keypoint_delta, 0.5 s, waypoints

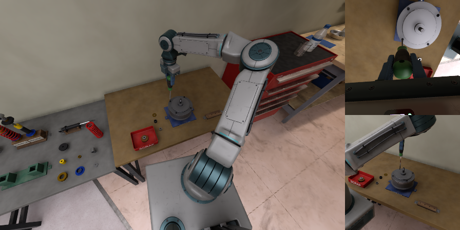R -13 520 591, 1 100 0, 61 0 -79, 31. Base. Head -12 55. Camera 797, 0 82 57, 100 0 0

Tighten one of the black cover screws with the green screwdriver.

R502509498489500478505501529 B500500500 E500500
